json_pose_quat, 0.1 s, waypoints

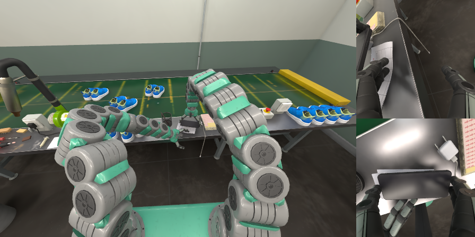R 668 -128 834, -1 0 -100, -25 -97 0, 126, tips 0 -79 143, 12 76 145, -12 76 145. L 567 -79 767, 21 -68 -70, -82 26 -50, 111, tips 0 64 146, 12 -63 147, -12 -64 147. Camera 32 -4 1496, 72 -3 -69, -5 -100 0
{"right": {"position": [0.668, -0.128, 0.834], "rotation": [0.000, 0.992, -0.125, -0.004], "gripper": 0.126, "thumb": [0.000, -0.079, 0.143], "index": [0.012, 0.076, 0.145], "middle": [-0.012, 0.076, 0.145]}, "left": {"position": [0.567, -0.079, 0.767], "rotation": [0.094, 0.476, -0.789, 0.377], "gripper": 0.111, "thumb": [0.000, 0.064, 0.146], "index": [0.012, -0.063, 0.147], "middle": [-0.012, -0.064, 0.147]}}

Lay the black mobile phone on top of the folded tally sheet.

{"right": {"position": [0.674, -0.108, 0.819], "rotation": [-0.002, 0.991, -0.132, -0.003], "gripper": 0.124, "thumb": [0.000, -0.052, 0.151], "index": [0.012, 0.054, 0.151], "middle": [-0.012, 0.055, 0.151]}, "left": {"position": [0.566, -0.079, 0.766], "rotation": [0.096, 0.477, -0.789, 0.376], "gripper": 0.109, "thumb": [0.000, 0.065, 0.146], "middle": [-0.012, -0.060, 0.148]}}
